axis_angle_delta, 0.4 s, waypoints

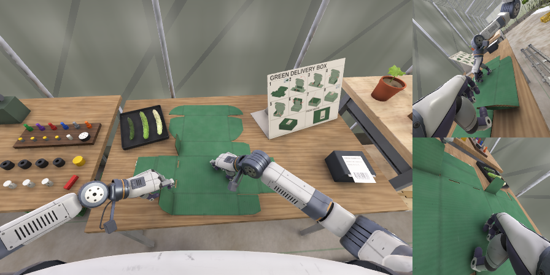R 459 -68 799, 3 1 -100, 64 77 3, 25, tips 17 19 106, 16 75 107, 6 44 74, -10 40 66, -21 39 60. L 351 150 873, 16 -35 -92, -38 84 -39, 20, tips 18 -24 103, 17 -75 108, 6 -44 74, -10 -40 66, -22 -39 60. Base. Head 0 53. Camera 119 1 1492, 61 0 -79, 0 -100 0

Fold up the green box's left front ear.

right position: -0.1 0.0 -1.2; rotation: 0.98 0.16 -0.15 0.7; gripper: 2.2; thumb: 0.4 0.3 0.2; index: 0.0 0.0 0.0; middle: 0.0 0.0 0.1; ring: 0.0 0.0 0.0; little: 0.0 0.0 0.0
left position: 0.7 -4.5 -0.8; rotation: 0.64 0.35 0.68 9.1; gripper: 2.5; thumb: -0.1 0.6 0.4; index: 0.0 0.0 0.0; middle: 0.0 0.0 0.0; ring: 0.0 0.0 0.0; little: 0.1 0.0 0.0
base: 0.0 0.0 0.0
